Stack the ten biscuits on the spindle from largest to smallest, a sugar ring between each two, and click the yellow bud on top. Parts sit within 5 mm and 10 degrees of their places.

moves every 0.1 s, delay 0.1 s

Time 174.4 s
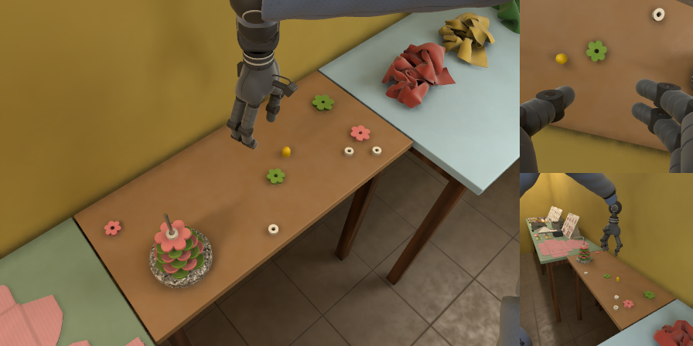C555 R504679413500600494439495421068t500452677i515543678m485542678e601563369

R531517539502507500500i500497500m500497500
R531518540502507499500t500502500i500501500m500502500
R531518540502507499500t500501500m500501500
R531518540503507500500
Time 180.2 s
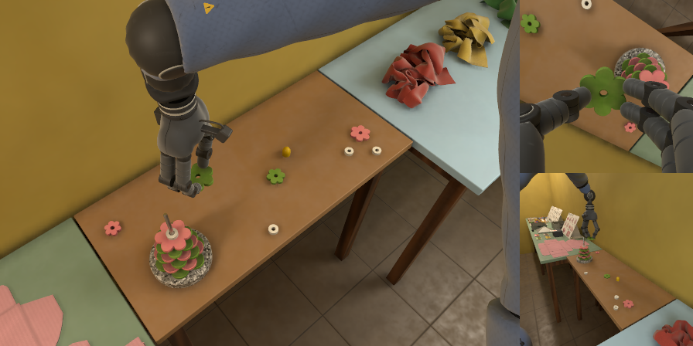C555 R466660362501600501461501408035t500471676i515528678m485528678e574546359

R473488460499497501500
R475494464499498501500
R484504478
R494512491
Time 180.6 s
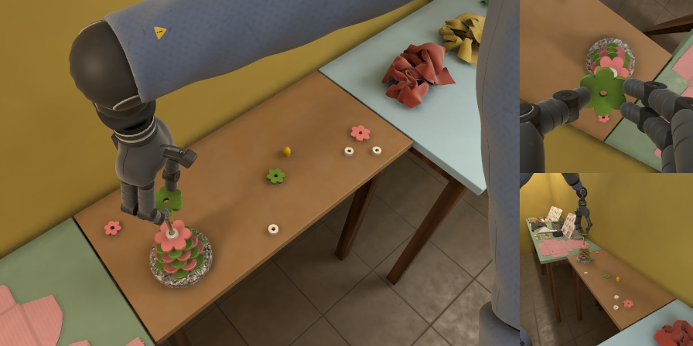C555 R456658348501600501464501407035t500471676i515528678m485528678e563542355

R500510498
hold
hold
hold
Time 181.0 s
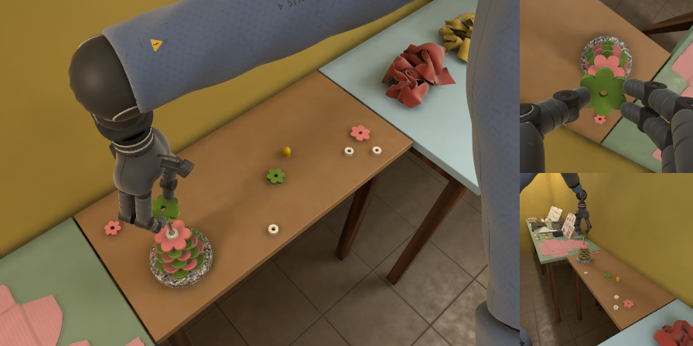C555 R456661348500600500464500407035t500471676i515528678m485528678e563544356

R501502498
R501505497
R501507498
R501506499
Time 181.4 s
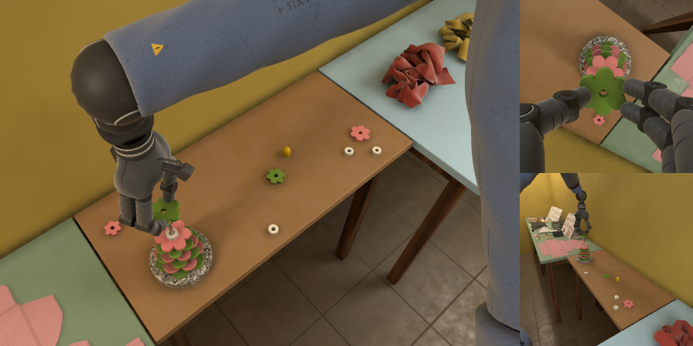C555 R456664348500600500464500407035t500471676i515528678m485528678e562545357

R501506499
R501506498
R501509498
R501512499
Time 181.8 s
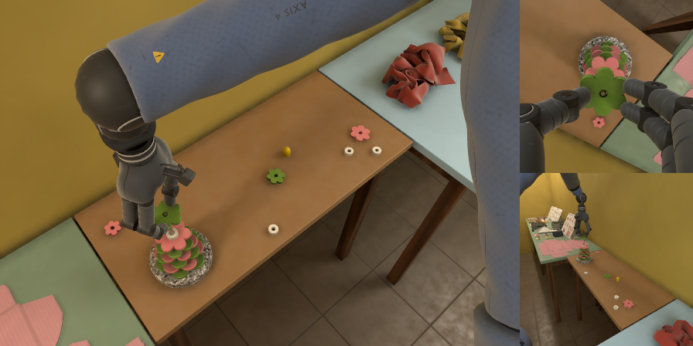C555 R456667348500600500464500407035t500471676i515528678m485528678e561547358

R501519499
R501524499
R501523499
R501519498
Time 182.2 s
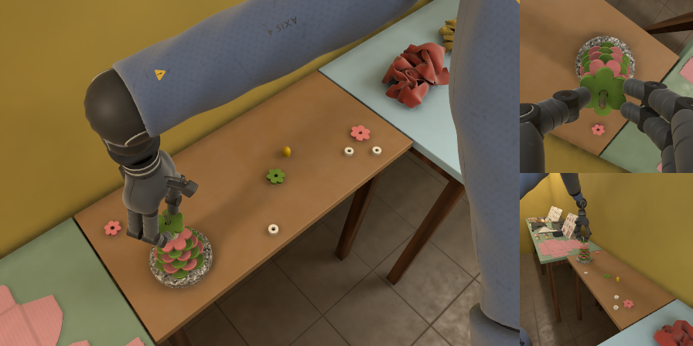C555 R456677348500600500464500407035t500471676i515528678m485528678e558551361

R501513498
R502509499
R501504499
hold
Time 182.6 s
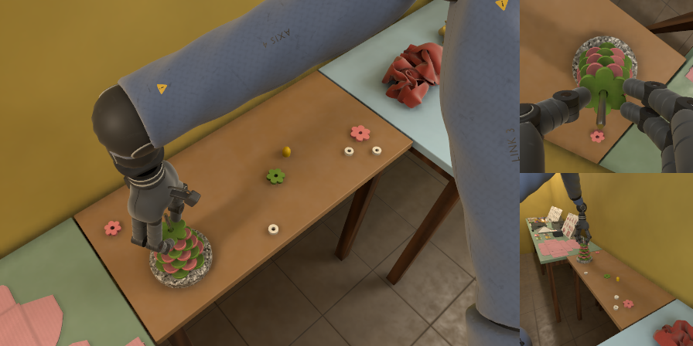C555 R456682348500600500464500407035t500471676i515528678m485528678e557554363

hold
hold
R501499499t500510497i500493498m500493498
R501500499t500502499i500499499m500500499
Rt500494500i500507500m500507500
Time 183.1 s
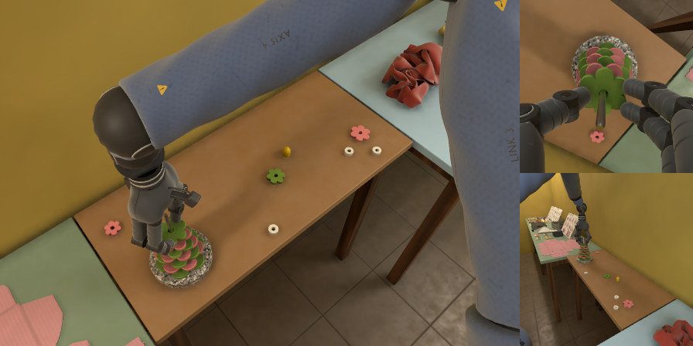C555 R456683348500600500464500407035t500471676i515528678m485528678e557554363

Rt500491500i500509500m500509500
R501497499t500490501i500509501m500509501
R501495499m500505501
R501490499t500498500i500502500
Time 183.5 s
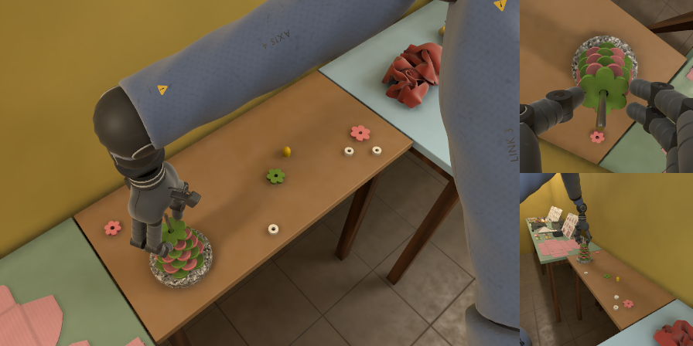C555 R456682348500600500464500407053t500462677i515537678m485537678e557554363

R501483498
R501473498
R500466499
R500463499
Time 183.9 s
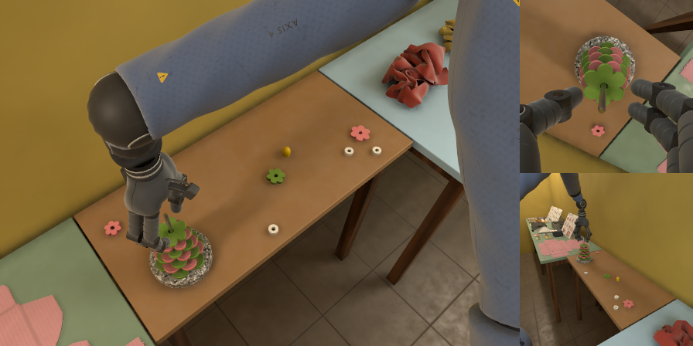C555 R456672348499600500464500407053t500462676i515537678m485537678e561549360

R501466499
R501474499
R500483499
R500490499
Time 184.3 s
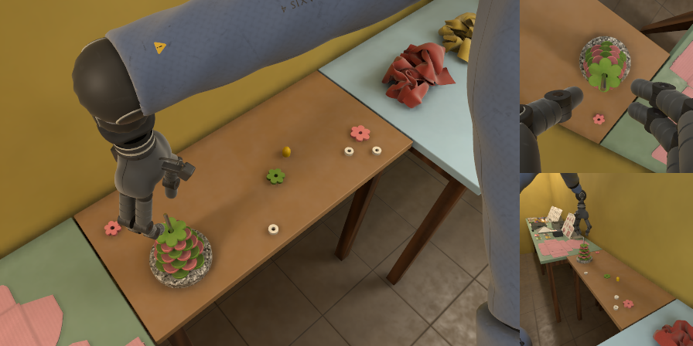C555 R456661347500600500464500407053t500462676i515537678m485537678e563544356

hold
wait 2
Rt500497501i500503501m500502500
Rt500484505i500515504m500515504
Rt500470505i500531504m500529504
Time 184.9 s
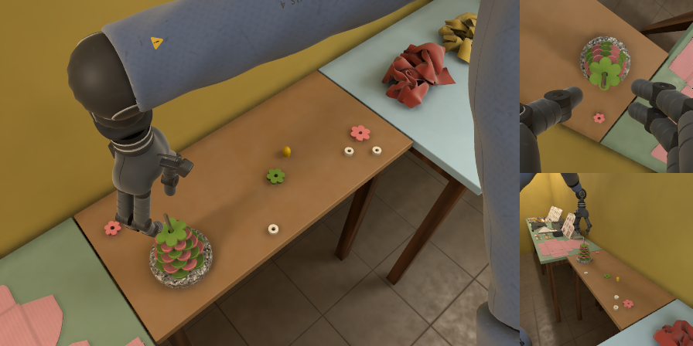C555 R456660348500600500464500407061t500458678i515541679m485540679e563544356

Rt500457501i500546500m500544500
Rt500463497i500535497m500540496
Rt500477496i500525495
Rt500486496i500511497
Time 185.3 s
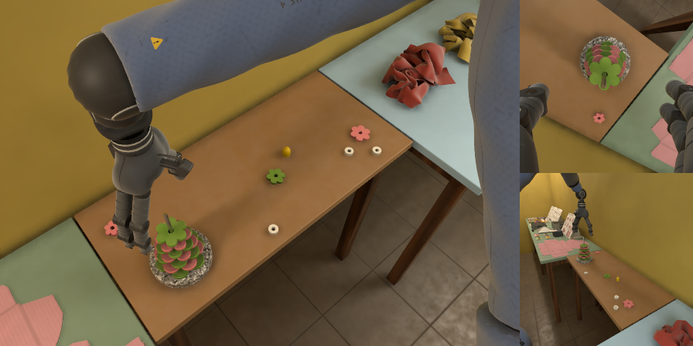C555 R456660348500600500464500407149t500414679i515584680m485587679e563544356

hold
hold
R502493499t500508500i500491500m500492500e500497497
R504488500t500513500i500488500m500488500
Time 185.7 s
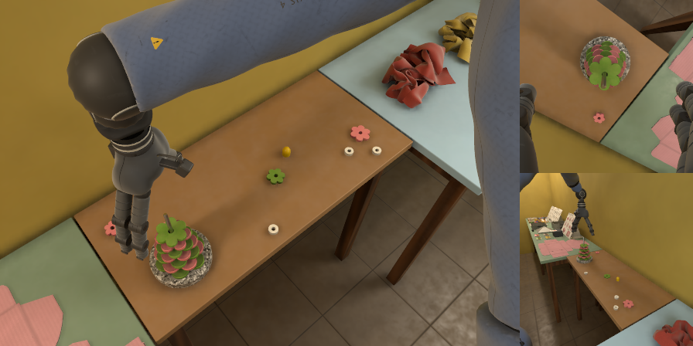C555 R456660348500600500464500407152t500408677i515589678m485588678e563543355

R512490503500501500500i500489500m500489500
R521497506500502500500t500509499i500489499m500489499
R526508509500503500500t500507500i500489500m500489500
R527517509500504500500t500507500i500489500m500489500
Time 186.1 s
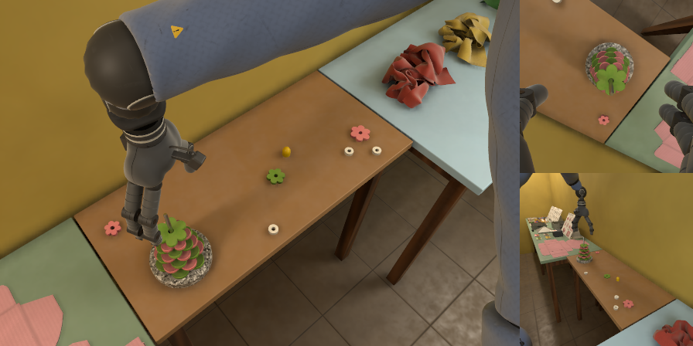C555 R463659350499600500462500408127t500423677i515572678m485572678e571544357

R527523509499506500500t500507500i500488500m500488500
R526524508499506500500t500507500i500488500m500488500
R526526508500506500500t500507500i500488500m500489500
R525526507500505500500t500508500i500488500m500488500
